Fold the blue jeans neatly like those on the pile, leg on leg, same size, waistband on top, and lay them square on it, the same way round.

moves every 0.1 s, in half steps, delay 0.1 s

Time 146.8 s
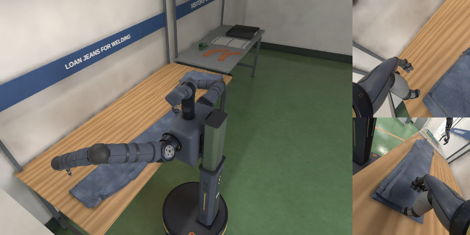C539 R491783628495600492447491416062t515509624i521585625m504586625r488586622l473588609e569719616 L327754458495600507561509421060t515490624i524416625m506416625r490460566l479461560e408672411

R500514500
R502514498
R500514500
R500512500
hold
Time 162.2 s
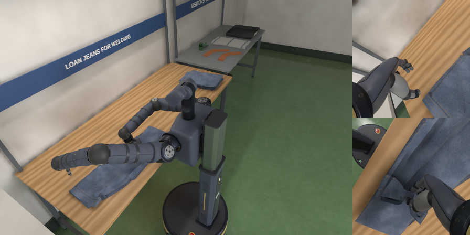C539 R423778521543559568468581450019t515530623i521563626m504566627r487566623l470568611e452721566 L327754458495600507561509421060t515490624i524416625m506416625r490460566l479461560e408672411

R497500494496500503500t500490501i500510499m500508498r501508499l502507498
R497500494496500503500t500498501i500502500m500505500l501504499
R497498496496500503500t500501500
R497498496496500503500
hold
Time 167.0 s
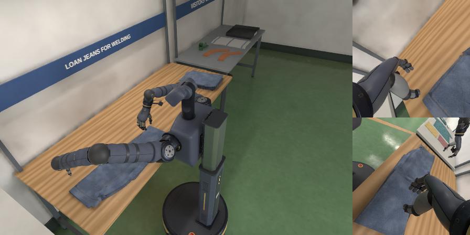C539 R439749547507599511447513416046t515516624i521577625m504577626r488578622l473579609e498722618 L327754458495600507561509421060t515490624i524416625m506416625r490460566l479461560e408672411

R541500567492500503500
R544500569493500505500
R544500569493500505500
R544502569492500503500
R542502569492500503500
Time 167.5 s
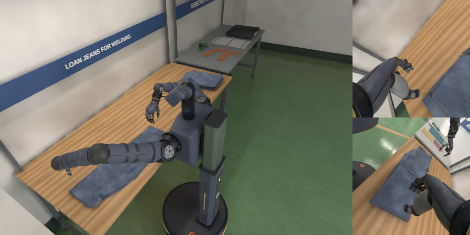C539 R451749565502600504447504416046t515516624i521577625m504577626r488578622l473579609e524725624 L327754458495600507561509421060t515490624i524416625m506416625r490460566l479461560e408672411

R542500569493500505500
R543500567493500505500e591484498
R543502565492500503500
R541502565492500503500
R541502565492500503500
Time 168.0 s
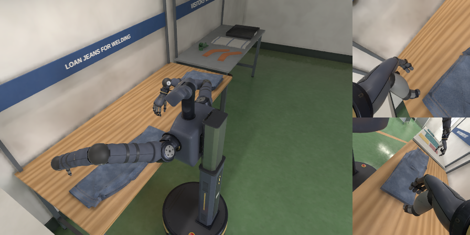C539 R462749583497600496447495416046t515516624i521577625m504577626r488578622l473579609e548721623 L327754458495600507561509421060t515490624i524416625m506416625r490460566l479461560e408672411

R541502565493500505500
R541502563493500505500
R539502561492500503500
R539502561494500503500
R536504560494500503500
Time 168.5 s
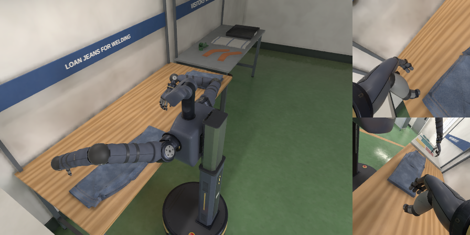C539 R473750599493599489447487416046t515516624i521577625m504577626r488578622l473579609e563716619 L327754458495600507561509421060t515490624i524416625m506416625r490460566l479461560e408672411

R536504558494500503500
R536504556494500503500
R533502554494500503500
R531502550494500503500
R531504548494500503500
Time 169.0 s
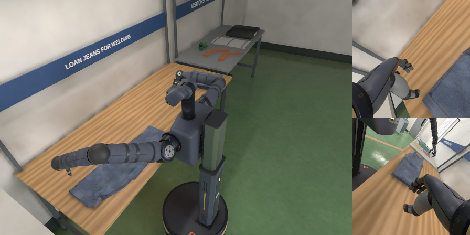C539 R482751614489598484448480417046t515516624i521577625m504577626r488578622l473579609e569713616 L327754458495600507561509421060t515490624i524416625m506416625r490460566l479461560e408672411

R531504548494500503500
R530504546494500503500
R528504543496500503500
R525504539496500503500
R515502524
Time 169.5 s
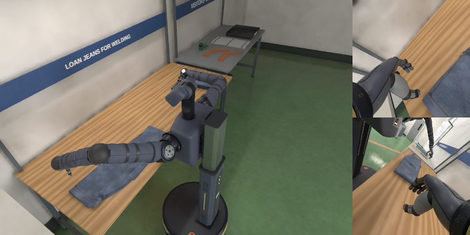C539 R489752626486597479448475418046t515516624i521577625m504577626r488578622l473579609e570712615 L327754458495600507561509421060t515490624i524416625m506416625r490460566l479461560e408672411

hold
hold
hold
hold
hold
Lt500503501i500497501m500499500r500500501
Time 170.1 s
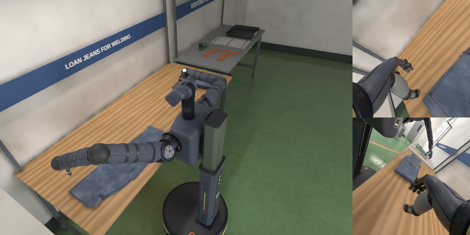C539 R490752627486597478448474418046t515516624i521577625m504577626r488578622l473579609e570712615 L327754458495600507561509421060t515491624i524416625m506416625r490460566l479461560e408672411

Lt500509501i499490501m499493501r500502512l501501504
Lt500516500i498487501m499485501r498488541l501499526
Lt500517498i497483498m498482500r496461553l497476546
Lt500512498i498489498m498486499r497436539l492442538
Lm499492499r500453515l492441516
Lr501476500l497465498
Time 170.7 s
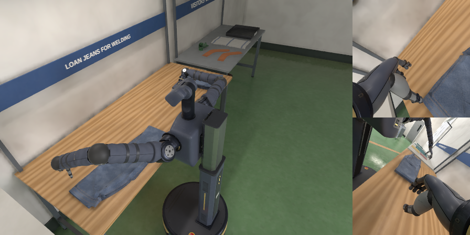C539 R490752627486597479448475418046t515516624i521577625m504577626r488578622l473579609e570712615 L327754458495600507561509421096t515511623i521395624m504396626r486412624l473422609e408672411

Lr501488498l500487495
Ll500493496
hold
L500498498
L497494494502498502500
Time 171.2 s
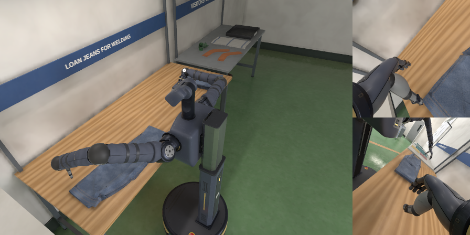C539 R490752627486597479448475418046t515516624i521577625m504577626r488578622l473579609e570712615 L327754458495600507561509421096t515512623i521395624m504394625r488394622l472396602e408672411

L495490491503496506500
L492486485503496508500e509494491
L489480477505494509500e513490490
L488476469508490511500e518490483
L487474461508488513500e521492477
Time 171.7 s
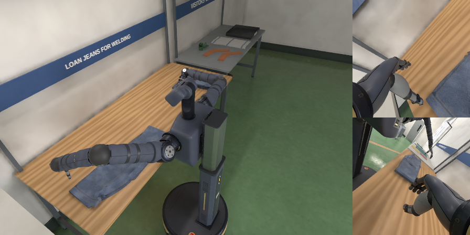C539 R490752627486597478448475418046t515516624i521577625m504577626r488578622l473579609e570712615 L325750454488599511563516424096t515512623i521395624m504394625r488393622l471396602e411670408

L484472454506486517500e525492474
L483470448506482517500e527494472
L486470437508480517500e530494470
L486472429508476517500e532496467
L491478420506472515500e535498463
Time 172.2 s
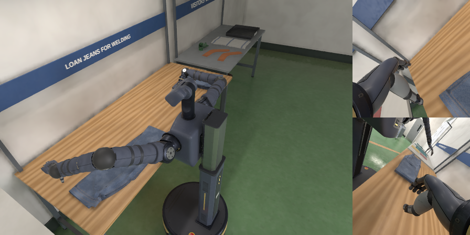C539 R490752627486597478448474418046t515516624i521577625m504577626r488578622l473579609e570712615 L320742440471595515571531437096t515512623i521395624m504394625r488393622l471396602e419669400

L496486412504470514500e537502461
L503494405504468512500e539506460
L511506400503466508500e539510460
L521520400502464502500e539514460
L532536405503464494500e539520460
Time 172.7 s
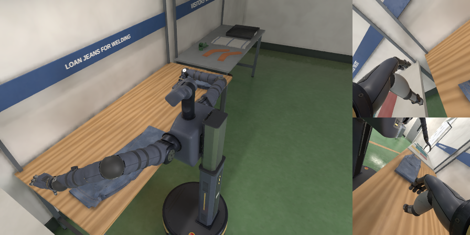C539 R490752627486597478448474418046t515516624i521577625m504577626r488578622l473579609e570712616 L320740414458590508582542462096t515512623i521395624m504394625r488393622l471396602e430671389

L543552412502466488500e541526458
L550566423502470484500e535532461
L554580436501476476500e527540464
L550586453496484470500e518550467
L542588470489496465500e508564469
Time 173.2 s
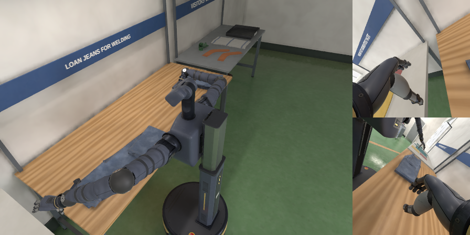C539 R490752627486597478448474418046t515516624i521577625m504577626r488578622l473579609e570712615 L332757394470595499595529486096t515512623i521395624m504394625r488393622l471396602e438681378

L527578492485510466500e495568476
L511560507482520468500e482564488
L502546516480530470500e473564496
L497534525482538472500e466564503
L494524531486546474500e463562509
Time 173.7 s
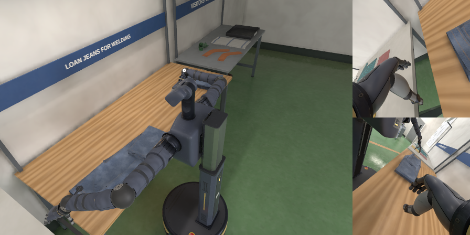C539 R490752627486597478448474418046t515516624i521577625m504577626r488578622l473579609e570712615 L338775393499599487595497469096t515512623i521395624m504394625r488393622l471396602e433698375

L493518537489550477500
L492510543493554479500
L496504549497558480500
L499498553502560484500
L503496556506562485500
